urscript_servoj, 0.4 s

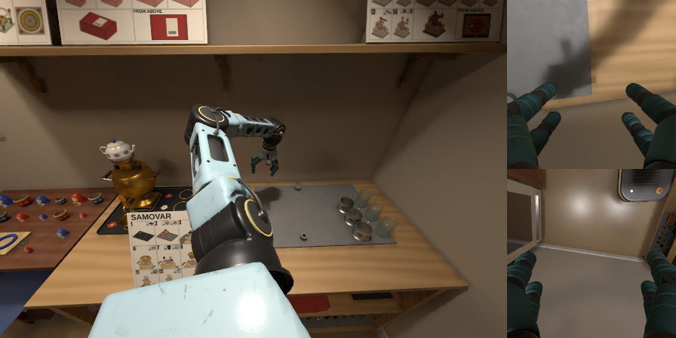R joints 26 128 -16 103 -54 95 90, 335 -479 1266, 0 0 -100, 0 100 0, 112, tips 19 -66 131, 19 66 131, -19 66 131, -19 -66 131. L joints 39 110 -64 79 -81 74 139, 251 705 1046, -13 15 -98, -96 23 17, 71, tips 18 44 131, 19 -44 131, -19 -43 131, -19 43 132. Torso joints 801. Base. Head 78 36. Camera 78 85 1517, 16 79 -59, 98 -21 -1
servoj([0.4457, 2.2329, -0.2874, 1.7951, -0.9381, 1.6517, 1.5775]) # right
rq_move(0) # right
set_thumb([0.019, -0.066, 0.131]) # right
set_index([0.019, 0.066, 0.131]) # right
set_middle([-0.019, 0.066, 0.131]) # right
set_ring([-0.019, -0.066, 0.131]) # right
servoj([0.6839, 1.9188, -1.1149, 1.3766, -1.4147, 1.2872, 2.4269]) # left
rq_move(93) # left
set_thumb([0.018, 0.044, 0.131]) # left
set_index([0.019, -0.044, 0.131]) # left
set_middle([-0.019, -0.043, 0.131]) # left
set_ring([-0.019, 0.043, 0.132]) # left
set_torso([0.801])
set_base([0.000, 0.000, 0.0000])
set_head([1.3619, 0.6254])

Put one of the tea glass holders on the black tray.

servoj([0.3965, 2.2228, -0.2569, 1.7716, -0.9413, 1.6478, 1.5795]) # right
servoj([0.6772, 1.8938, -1.0918, 1.3597, -1.4319, 1.3053, 2.4354]) # left
rq_move(92) # left
set_middle([-0.019, -0.044, 0.131]) # left
set_ring([-0.019, 0.044, 0.132]) # left
set_base([0.031, 0.001, -0.0232])
